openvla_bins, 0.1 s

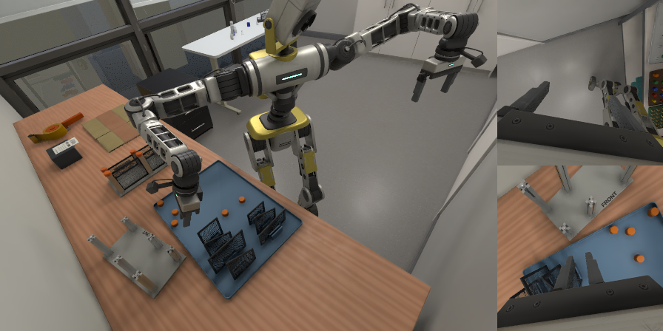R -192 162 715, -17 80 57, -46 -58 67, 22. L 628 -250 817, 14 70 70, -94 31 -12, 110. Base. Camera 1551, -13 -70 -70

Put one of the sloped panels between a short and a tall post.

128 128 128 128 128 128 50 128 128 128 128 128 128 255 130 128 131
